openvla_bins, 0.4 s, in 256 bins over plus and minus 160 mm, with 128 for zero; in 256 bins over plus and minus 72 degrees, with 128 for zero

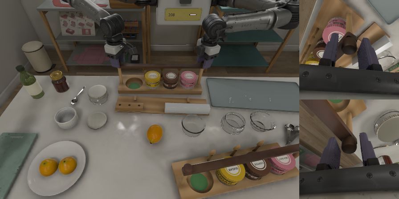R -148 -177 820, 0 68 74, -42 67 -61, 38. L 252 -172 814, 1 67 74, 43 67 -61, 38. Base. Camera 646, -1 -68 -74

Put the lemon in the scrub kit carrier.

129 121 117 128 125 123 103 132 117 117 128 128 128 103 128 128 128
